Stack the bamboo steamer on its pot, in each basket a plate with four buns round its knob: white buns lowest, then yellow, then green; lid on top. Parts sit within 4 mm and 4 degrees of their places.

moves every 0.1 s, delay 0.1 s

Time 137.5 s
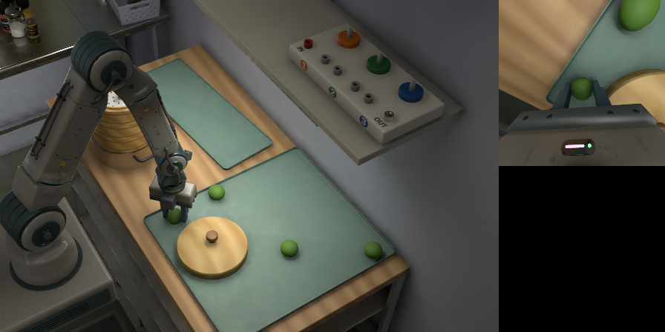C547 R462856531500600500597500475040e435715517

R500489500
R499476501
R495461506
R491452511
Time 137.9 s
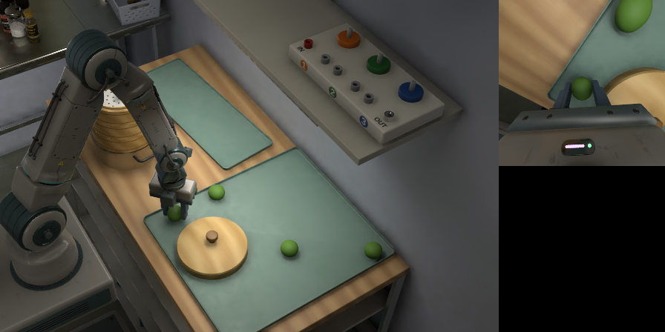C547 R462852531500600500597500475039e431712515

R487448518500498500500
R484449522500497500500
R481452527500496500500
R479455530500496500500
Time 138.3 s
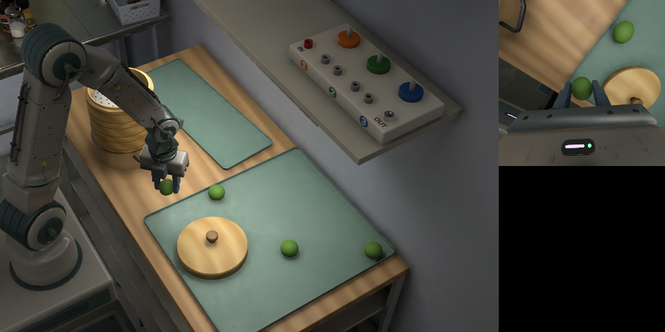C547 R457831538500600500597500477039e414702506

R477458532500496500500
R476459533500497501500
R475461535500497501500
R475462536500496500500
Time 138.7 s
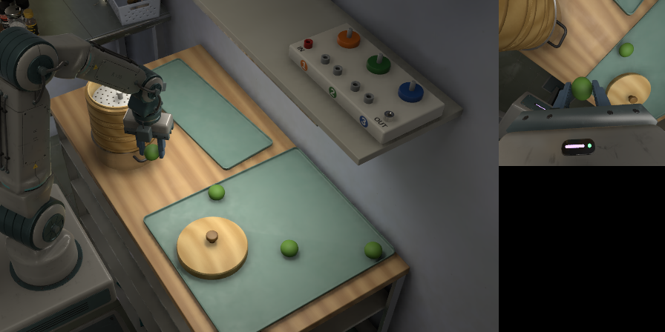C547 R447813551500600500598500482039e404699497

R474464537500496500500
R473465537500496501500
R472468539500496501500
R471472540500496500500
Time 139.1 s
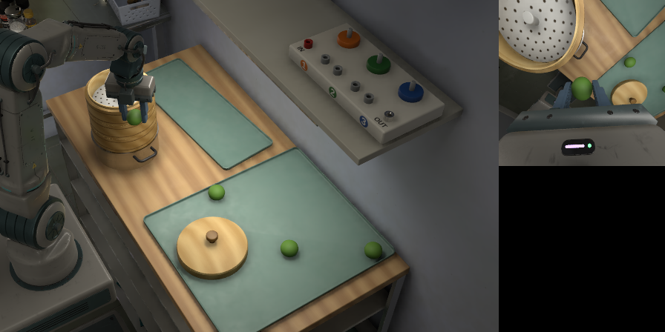C547 R436798566500600500599500487039e400698496

R472483539500497500500
R475496535
R483513524
R491522513
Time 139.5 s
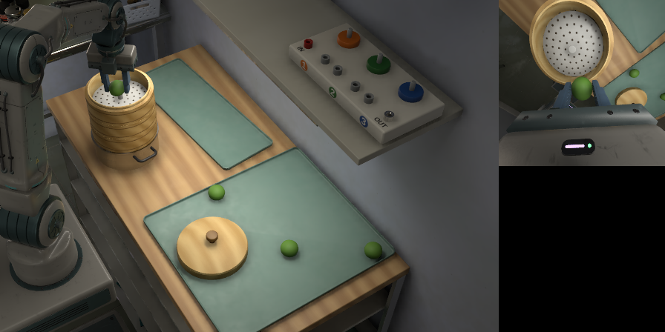C547 R425790582500600500600500491039e400700503

R497517504
hold
R500500499501499500500
hold
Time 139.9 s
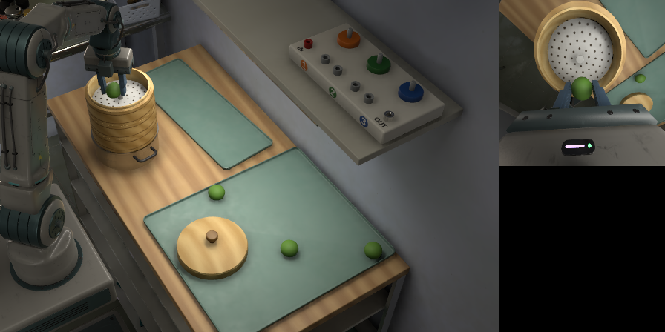C547 R422796585500600500600500491039e401701508

hold
R500515500
R500530500
R500533501
